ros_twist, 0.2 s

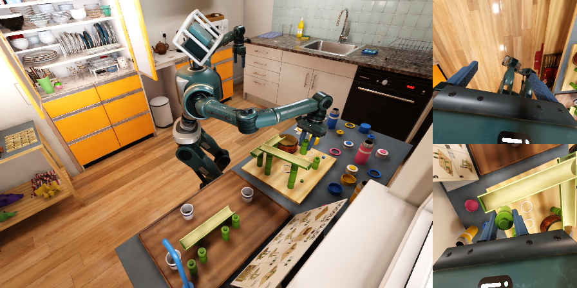R 505 -448 273, -17 -10 -98, -57 82 1, 31. L 302 359 388, 1 0 -100, 34 -94 1, 110. Base. Camera 131 -1189 896, -2 79 -62, 100 -3 -6

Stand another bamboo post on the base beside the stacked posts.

right_twist: {linear: {x: 0.118, y: 0.035, z: -0.107}, angular: {x: -0.03, y: 0.01, z: 0.37}}
right_gripper: {position: 0.025}
left_twist: {linear: {x: 0.000, y: 0.000, z: 0.000}, angular: {x: 0.00, y: 0.00, z: 0.00}}
left_gripper: {position: 0.110}
cmd_vel: {linear: {x: 0.000, y: 0.000}, angular: {z: 0.00}}
